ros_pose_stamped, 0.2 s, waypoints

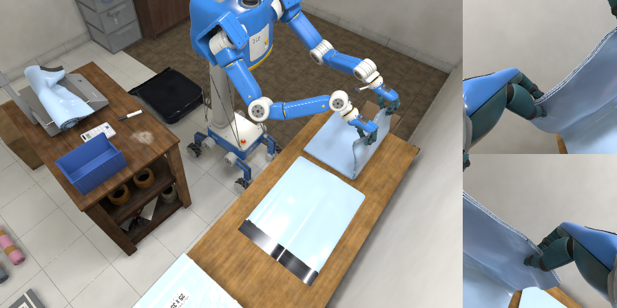R 793 -134 1000, 41 0 -91, 91 0 41, 4, tips 26 27 126, 21 50 125, 6 43 123. L 790 78 999, 41 1 -91, -91 0 -41, 5, tips 4 -29 125, 21 -45 124, 9 -53 127. Base. Camera 805 -1058 1967, -35 44 -83, 77 64 1
right_pose: {position: {x: 0.7927, y: -0.1338, z: 0.9999}, orientation: {x: 0.691, y: 0.693, z: 0.146, w: 0.147}}
right_gripper: {position: 0.0041}
right_thumb: {thumb_x: 0.0261, thumb_y: 0.0272, thumb_z: 0.1259}
right_index: {index_x: 0.0214, index_y: 0.0497, index_z: 0.1255}
right_middle: {middle_x: 0.0064, middle_y: 0.0428, middle_z: 0.1228}
left_pose: {position: {x: 0.7905, y: 0.0778, z: 0.9994}, orientation: {x: -0.694, y: 0.690, z: -0.145, w: 0.149}}
left_gripper: {position: 0.0047}
left_thumb: {thumb_x: 0.0045, thumb_y: -0.0289, thumb_z: 0.1245}
left_index: {index_x: 0.0212, index_y: -0.0445, index_z: 0.1236}
left_middle: {middle_x: 0.0091, middle_y: -0.0526, middle_z: 0.1274}
base: {forward: 0.0000, left: 0.0000, turn_left: 0.000}

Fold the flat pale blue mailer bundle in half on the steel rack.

right_pose: {position: {x: 0.7516, y: -0.1334, z: 0.9862}, orientation: {x: 0.691, y: 0.694, z: 0.143, w: 0.144}}
right_gripper: {position: 0.0000}
right_thumb: {thumb_x: 0.0193, thumb_y: 0.0648, thumb_z: 0.1108}
right_index: {index_x: 0.0181, index_y: 0.0269, index_z: 0.1141}
right_middle: {middle_x: 0.0046, middle_y: 0.0382, middle_z: 0.1193}
left_pose: {position: {x: 0.7505, y: 0.0791, z: 0.9877}, orientation: {x: -0.694, y: 0.691, z: -0.141, w: 0.146}}
left_gripper: {position: 0.0000}
left_thumb: {thumb_x: 0.0186, thumb_y: -0.0658, thumb_z: 0.1106}
left_index: {index_x: 0.0186, index_y: -0.0270, index_z: 0.1136}
left_middle: {middle_x: 0.0048, middle_y: -0.0374, middle_z: 0.1194}
